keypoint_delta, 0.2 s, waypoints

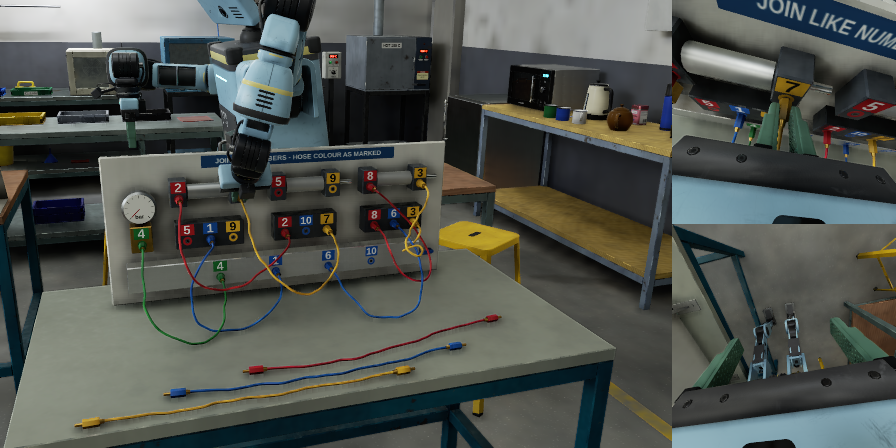R -581 344 1859, 0 100 1, -32 -1 95, 110. L -218 399 1468, -23 63 74, 95 -1 31, 13. Base. Camera 671, 0 30 95, 100 -1 0

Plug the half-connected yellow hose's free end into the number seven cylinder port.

R500500501 L494502521487491502513491510 B500500500
